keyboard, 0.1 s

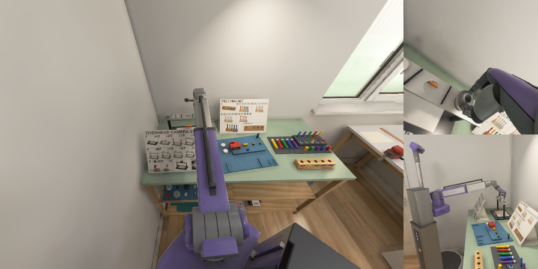R -29 596 891, 0 100 0, 1 0 100, 6, tips 15 28 122, 15 65 123, 7 33 70, -8 28 64, -17 31 57. Base. Head -49 44. Camera 1667, 0 69 72, 100 0 0

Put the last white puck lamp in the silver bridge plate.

> f2 x6
